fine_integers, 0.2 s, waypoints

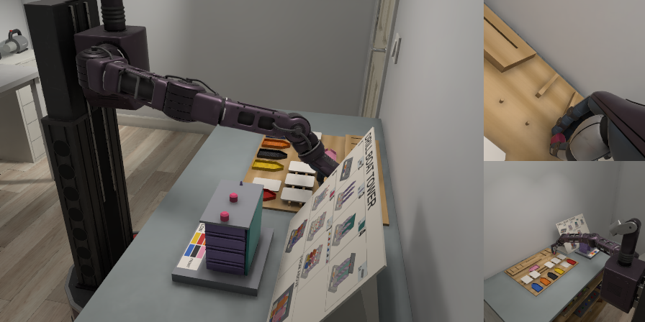R 711 -232 854, 0 0 -100, 100 -1 0, 8, tips 12 28 105, 21 48 106, 5 51 106, -8 34 50, -18 34 45. Base. Camera 687 -1152 1419, -19 86 -47, 98 22 1
71094,-23211,85404,-22287,-22129,-31,814,1239,2841,10489,2108,4774,10627,519,5056,10555,-815,3382,4986,-1800,3389,4485,0,0,0

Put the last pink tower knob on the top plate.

69602,-21658,88608,-21788,-22599,-31,0,1408,3729,10222,1966,4249,10463,505,4721,10431,-827,3329,4972,-1770,3399,4489,-1,3,-2
